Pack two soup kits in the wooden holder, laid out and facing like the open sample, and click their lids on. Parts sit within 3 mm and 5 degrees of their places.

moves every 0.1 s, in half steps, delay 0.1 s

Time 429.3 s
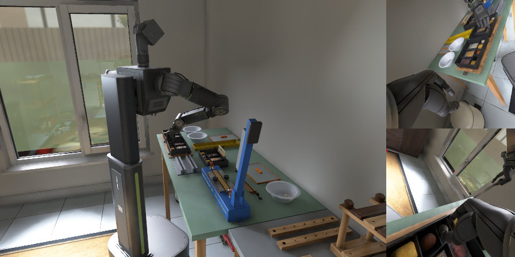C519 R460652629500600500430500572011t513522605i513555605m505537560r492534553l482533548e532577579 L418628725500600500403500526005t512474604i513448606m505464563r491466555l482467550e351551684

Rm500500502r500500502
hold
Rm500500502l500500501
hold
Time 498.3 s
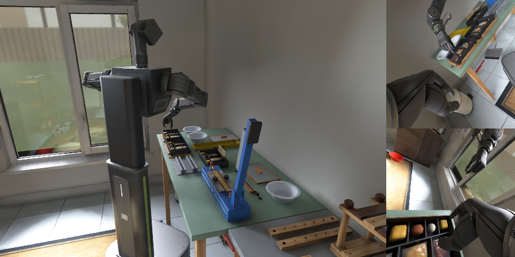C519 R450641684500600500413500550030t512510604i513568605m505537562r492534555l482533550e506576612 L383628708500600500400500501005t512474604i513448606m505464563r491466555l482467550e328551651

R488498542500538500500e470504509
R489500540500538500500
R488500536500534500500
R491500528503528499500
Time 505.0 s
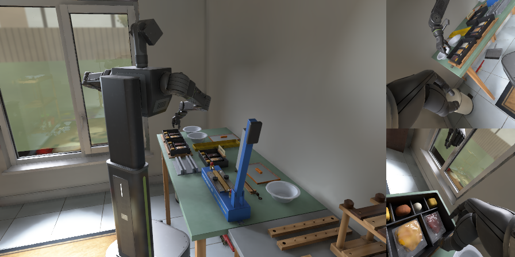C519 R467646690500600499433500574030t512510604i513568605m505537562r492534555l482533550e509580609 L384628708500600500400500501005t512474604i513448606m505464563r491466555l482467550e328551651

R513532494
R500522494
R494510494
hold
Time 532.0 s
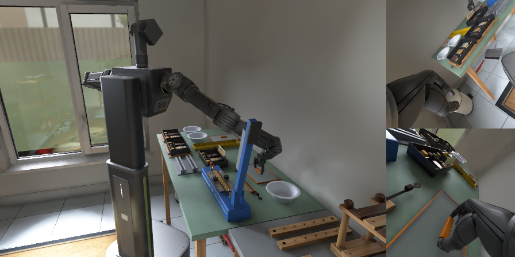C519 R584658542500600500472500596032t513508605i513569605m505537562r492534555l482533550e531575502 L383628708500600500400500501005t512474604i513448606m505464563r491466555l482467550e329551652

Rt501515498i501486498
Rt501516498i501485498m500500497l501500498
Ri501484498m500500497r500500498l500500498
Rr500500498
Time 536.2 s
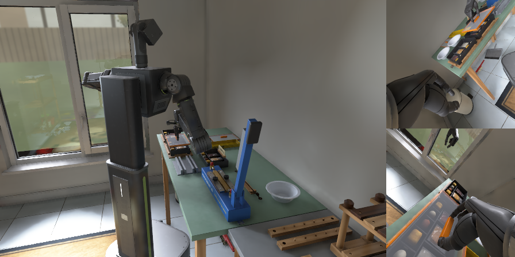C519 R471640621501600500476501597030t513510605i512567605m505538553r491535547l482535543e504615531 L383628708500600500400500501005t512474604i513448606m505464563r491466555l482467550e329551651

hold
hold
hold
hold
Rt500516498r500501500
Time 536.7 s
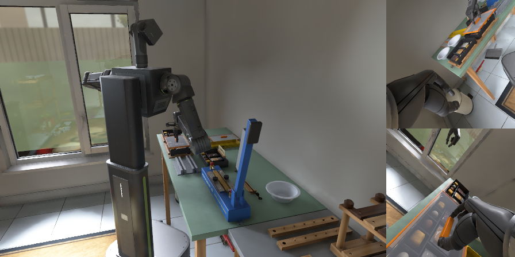C519 R470642621500600500476500597030t513510605i512567605m505538553r491535547l482535543e503615531 L383628708500600500400500501005t512474604i513448606m505464563r491466555l482467550e329551651

R496504499
hold
hold
hold
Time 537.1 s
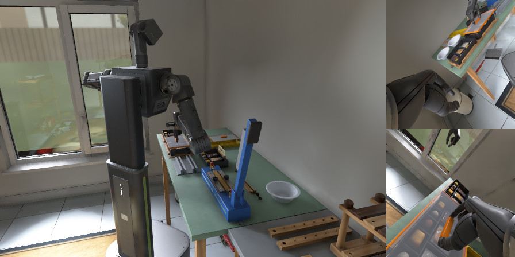C519 R470642621500600500475500597030t512510605i512567605m505538553r492536547l482535543e503615531 L383628708500600500400500501005t512474604i513448606m505464563r491466555l482467550e329551651

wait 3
R503508505499502502500
R508514509499504504500
R508518509
R503516505
R499512502
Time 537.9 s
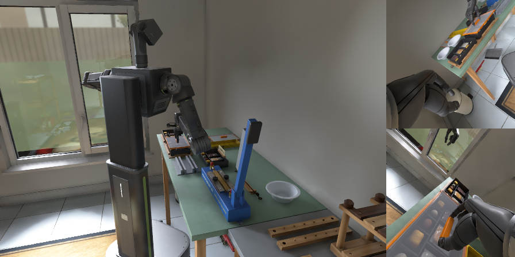C519 R471644622499600499477500597030t512510605i512567605m505538553r492536547l482535543e503615531 L383628708500600500400500501005t512474604i513448606m505464563r491466555l482467550e329551651

R497510501
R496508499
R496508499
R496508499
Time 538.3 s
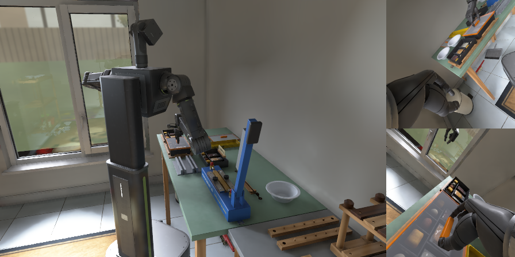C519 R472645622498600499477500597030t512510605i512567605m505538553r492536547l482535543e503615531 L383628708500600500400500501005t512474604i513448606m505464563r491466555l482467550e329551651

R496508499
R496508499
R496508499
R496508499
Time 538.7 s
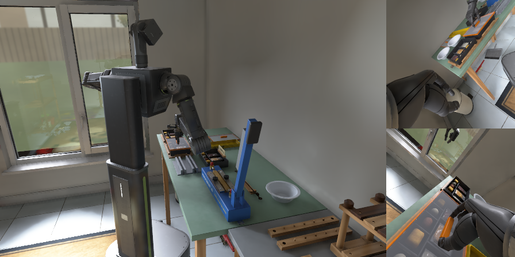C519 R472646622498600499477500597030t512510605i512567605m505538553r492536547l482535543e503615531 L383628708500600500400500501005t512474604i513448606m505464563r491466555l482467550e329551651

R496508499
R496508499
hold
hold
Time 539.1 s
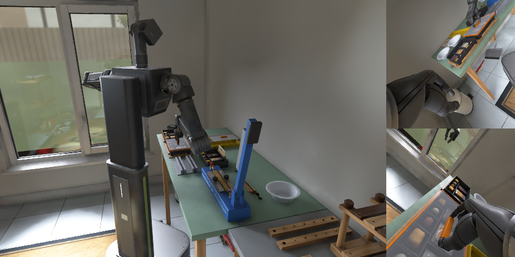C519 R471647622498600500477500597030t512510605i512567605m505538553r492536547l482535543e503615530 L383628708500600500400500501005t512474604i513448606m505464563r491466555l482467550e329551651

hold
hold
hold
hold
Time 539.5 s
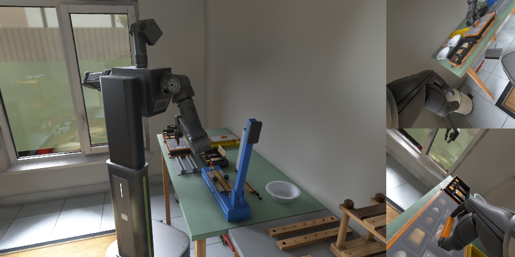C519 R471647622498600500477500597030t512510605i512567605m505538553r492536547l482535543e503615530 L383628708500600500400500501005t512474604i513448606m505464563r491466555l482467550e329551651

hold
hold
hold
hold
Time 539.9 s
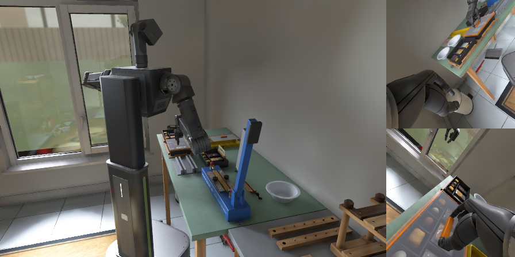C519 R471647622498600500477500597030t512510605i512567605m505538553r492536547l482535543e503615530 L383628708500600500400500501005t512474604i513448606m505464563r491466555l482467550e329551651

hold
hold
hold
hold
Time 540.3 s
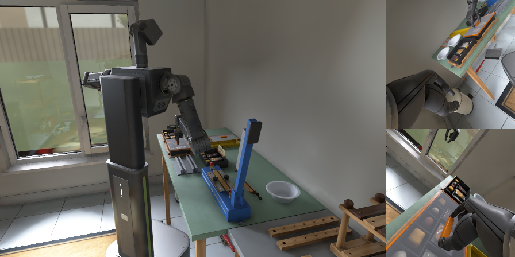C519 R471647622498600500477500597030t512510605i512567605m505538553r492536547l482535543e503615530 L383628708500600500400500501005t512474604i513448606m505464563r491466555l482467550e329551651

R496490499
R497474503
R490462524
R481462551
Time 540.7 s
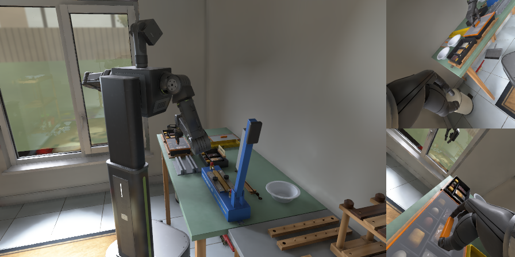C519 R471646622498600499477500597030t512510605i512567605m505538553r492536547l482535543e503615531 L383628708500600500400500501005t512474604i513448606m505464563r491466555l482467550e329551651

R470476585
R461490611498498499500t502516498
R456500627
R453504634e488494644
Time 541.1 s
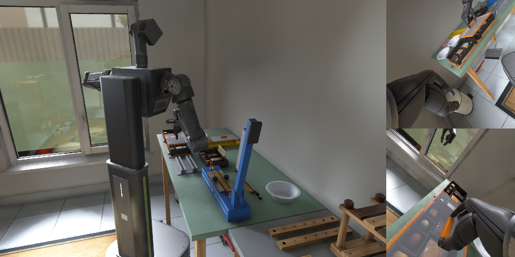C519 R468641633498600499477501597030t512510605i512567605m505538553r492536547l482535543e500618544 L383628708500600500400500501005t512474604i513448606m505464563r491466555l482467550e329551651

R453506634e514474648
R456506633e532456650
R460506621e536446638
R465506606502500501500e529442621
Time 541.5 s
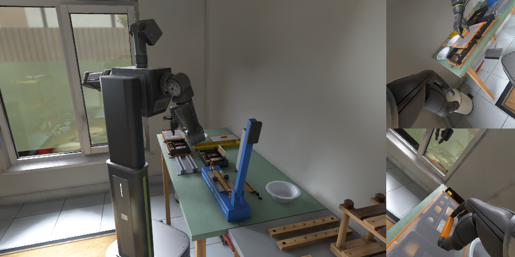C519 R461642655499600498476502597030t513510605i512567605m505538553r492536547l482535543e498616567 L383628708500600500400500501005t512474604i513448606m505464563r491466555l482467550e329551651

R472506583e523446594
R480504559e514460566
R489502534
hold
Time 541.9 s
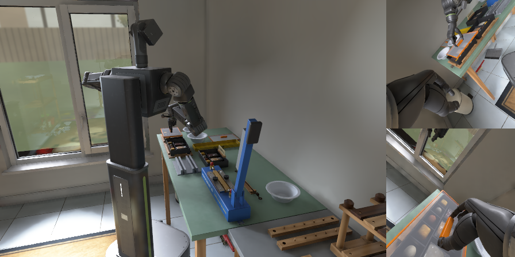C519 R457643670499600498476501597030t513510605i512567605m505538553r492536547l482535543e501608584 L383628708500600500400500501005t512474604i513448606m505464563r491466555l482467550e328551651

hold
hold
hold
hold
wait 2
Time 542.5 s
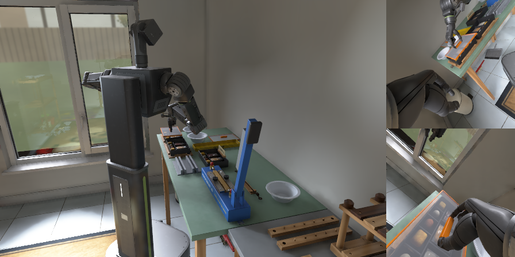C519 R456643672498600499476501597030t513510605i512567605m505538553r492536547l482535543e500607586 L383628708500600500400500501005t512474604i513448606m505464563r491466555l482467550e328551651

R501506504501498498500
R504510508
R505512510501498496500
R505512510501498496500
R502512507
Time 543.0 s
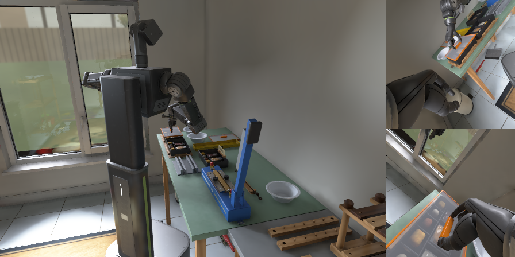C519 R457644673499600499475501597030t513510605i512567605m505538553r492536547l482535543e500607587 L383628708500600500400500501005t512474604i513448606m505464563r491466555l482467550e328551651

R501510503
hold
R498504499
hold
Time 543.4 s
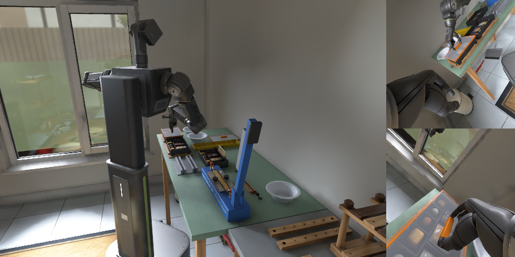C519 R458645674500600499475501597030t513510605i512567605m505538553r492536547l482535543e500607587 L383628708500600500400500501005t512474604i513448606m505464563r491466555l482467550e328551651

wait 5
R497502497t500516498
R497502497500498500500
hold
hold
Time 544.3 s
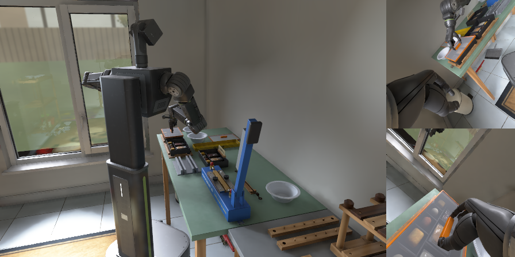C519 R458645674500600500475501597030t512510605i512567605m505538553r492536547l482535543e500607587 L383628708500600500400500501005t512474604i513448606m505464563r491466555l482467550e328551651

hold
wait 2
R497502497500502500500
hold
hold
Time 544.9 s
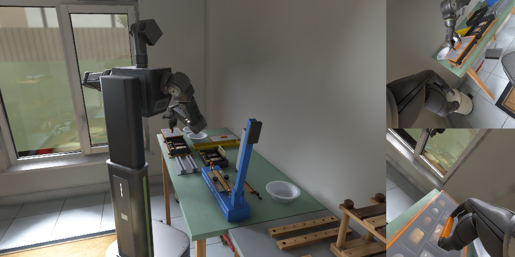C519 R458645674500600500474500597030t512510605i512567605m505538553r492536547l482535543e501607587 L383628708500600500400500501005t512474604i513448606m505464563r491466555l482467550e328551651

R496500499500502500500
hold
hold
hold
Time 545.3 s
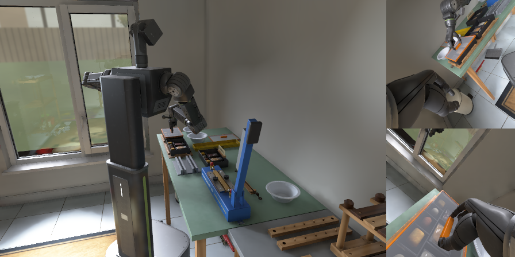C519 R458645674500600500476500597030t512510605i512567605m505538553r492536547l482535543e500607587 L383628708500600500400500501005t512474604i513448606m505464563r491466555l482467550e328551651

R496502499
hold
R496504499501502498500
hold
R496504499
R496504499
R496506499
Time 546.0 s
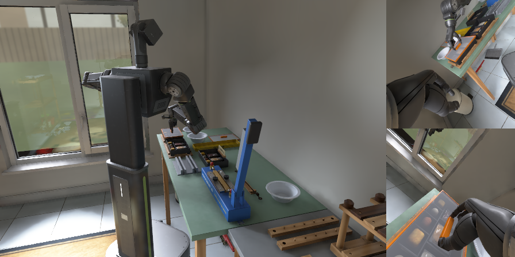C519 R458645674500600500477500597030t512510605i512567605m505538553r492536547l482535543e500607587 L383628708500600500400500501005t512474604i513448606m505464563r491466555l482467550e328551651

R497506497
R497506497
R499506497
R498508499
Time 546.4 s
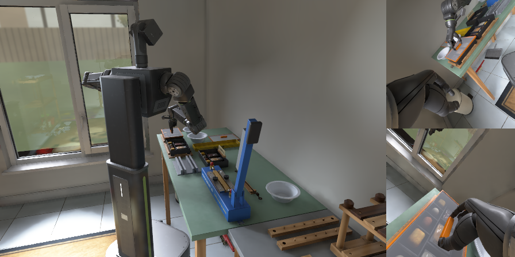C519 R458646674500600500477500597030t512510605i512567605m505538553r492536547l482535543e500607586 L383628708500600500400500501005t512474604i513448606m505464563r491466555l482467550e328551651

R498508499
R496508499
R496508499
hold
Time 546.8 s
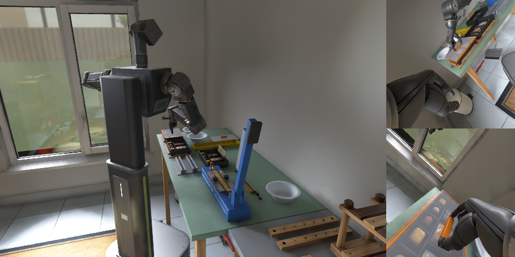C519 R458647674500600500477500597030t512510605i512567605m505538553r492536547l482535543e500607586 L383628708500600500400500501005t512474604i513448606m505464563r491466555l482467550e328551651

hold
hold
hold
R496508499
R497514497
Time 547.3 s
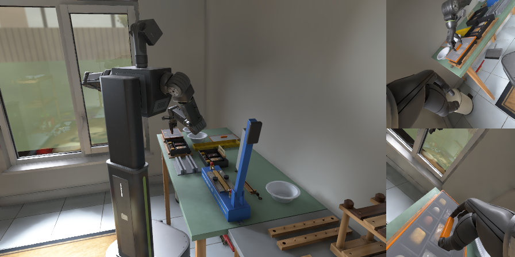C519 R458647674500600500477500597030t512510605i512567605m505538553r492536547l482535543e499607586 L383628708500600500400500501005t512474604i513448606m505464563r491466555l482467550e328551651

R497520497
R497524497
R499528497
R499528497
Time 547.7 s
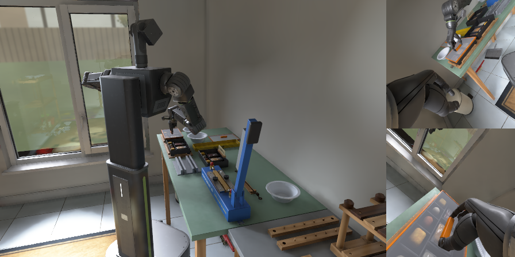C519 R458647674500600501477499597030t511510604i511567605m505538553r492536547l482535543e499607586 L383628708500600500400500501005t512474604i513448606m505464563r491466555l482467550e329551651

R499528497
hold
R499530497
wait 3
R498508499t502513499i502489499
R497512497t502510499i502492499
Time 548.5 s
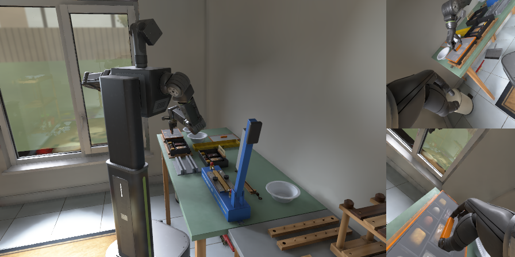C519 R458648674500600500477500597030t511509604i511567605m505538553r492536547l482535543e499607587 L383628708500600500400500501005t512474604i513448606m505464563r491466555l482467550e329552652

R497508497t502508500i502494500
R497504495t501506500i501496500m500500501r500499501l500500501
Rt501506500i501498500m500499502r500499502
Rt500504500m500499503r500499503l501499502
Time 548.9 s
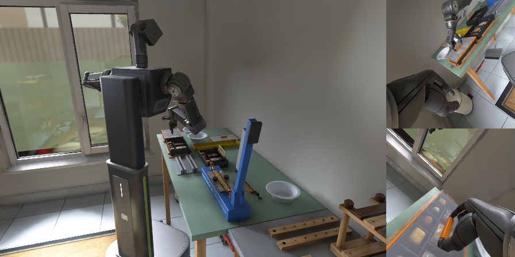C519 R458647674500600500477500597031t512509604i512567605m505538553r492536548l482535544e499607586 L384628708500600500400500501005t512474604i513448606m505464563r491466555l482467550e329552651

Rm500499504r500499503l501499502
Rt500503500i500497500l501499502
Rm500500503r500500502l500499502
Rt500502500i500498500r500500502
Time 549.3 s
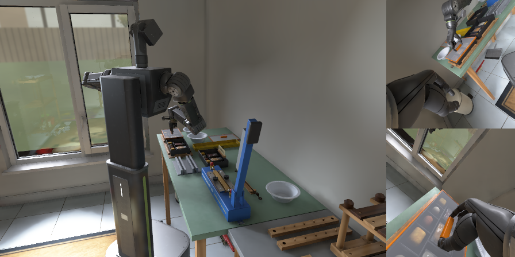C519 R458647674500600500477500597031t512509604i512568605m505536558r492534551l482533546e499607586 L383628708500600500400500501005t512474604i513448606m505464563r491466555l482467550e328551651

Rt500501500i500499500m500500501r500500501
R496502499t501500500i501500500m500500499r500500499l500501499
Rt500499500i500501500
Rt500498500i500502500
Rt500497500i500502500
Rt500497500i500503500
Rt500496500i500505500m500500502r500500502l500500501
Rt501497500m500500503r500499502l501499502
Rm500500503r500499503
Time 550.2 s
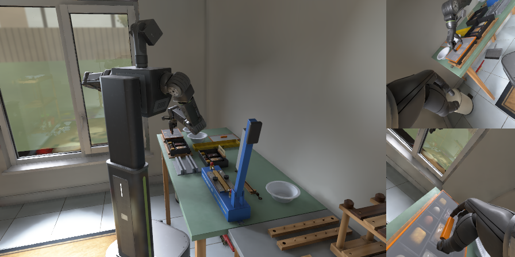C519 R458647674500600500477500597038t512505604i512574605m505536559r492534552l482534546e499607586 L383628708500600500400500501005t512474604i513448606m505464563r491466555l482467550e328551651

Rt501500500m500500503l501499502
Rr500500502
R497500497l500500502
R497498497i501499500r500500501
R497496497
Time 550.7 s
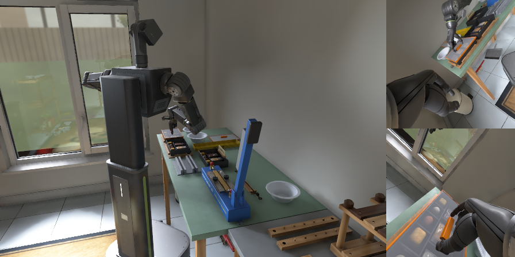C519 R458647674500600500477500597039t513504604i512575605m505536562r492534555l482533549e499607586 L383628708500600500400500501005t512474604i513448606m505464563r491466555l482467550e328551651

R498496499
R498494499
hold
R496498499
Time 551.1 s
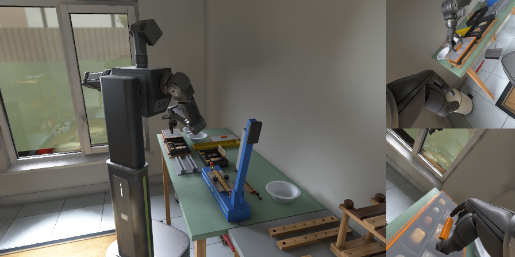C519 R458646674500600500477500597038t513504604i513574605m505536562r492534555l482533550e500607586 L383628708500600500400500501005t512474604i513448606m505464563r491466555l482467550e328551651

R496500499
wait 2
R497488497
R498476493500498500500
R501466473500492500500
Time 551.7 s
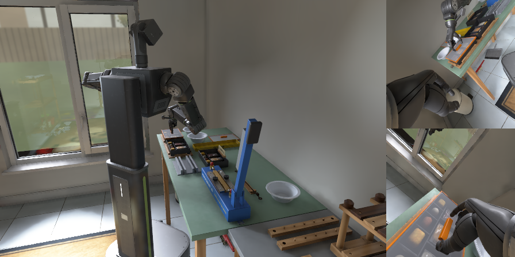C519 R458646674500600500477500597038t513504604i513574605m505536562r492534555l482533550e500607586 L383628708500600500400500501005t512474604i513448606m505464563r491466555l482467550e328551651

R504468449500484500500e559486482
R508478418500474500500e584482463
R512488394498466499500
R513496378497462501500
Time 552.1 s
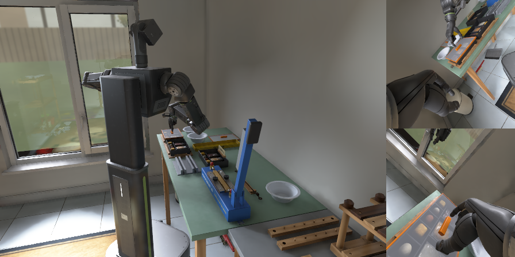C519 R458640668500600500470500595038t513504604i513574605m505536562r492534555l482533550e506606584 L383628708500600499400500501005t512474604i513448606m505464563r491466555l482467550e328551651

R513500372497460501500
R512502369497460501500
R513502374498460499500
R511502386498464499500
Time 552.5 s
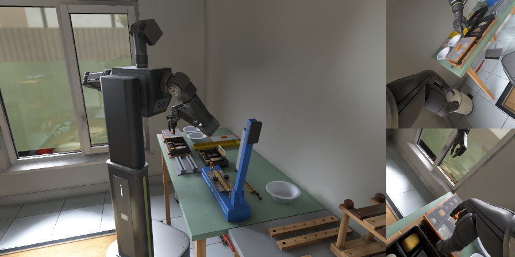C519 R461639648500600500451500587038t513504604i513574605m505536562r492534555l482533550e518605571 L383628708500600499400500501005t512474604i513448606m505464563r491466555l482467550e328551651

R508502399498468499500
R507502422497476501500
R504502442497482501500
R501502466
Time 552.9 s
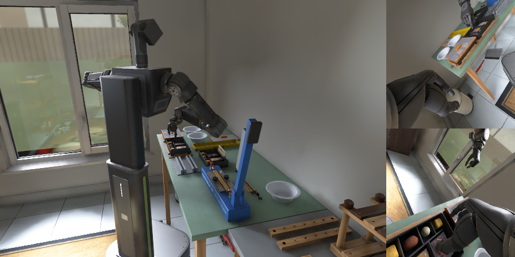C519 R463639632500600500436500577038t513504604i513574605m505536562r492534555l482533550e527602560 L383628708500600500400500501005t512474604i513448606m505464563r491466555l482467550e329551651

R497502482500494500500
hold
hold
hold
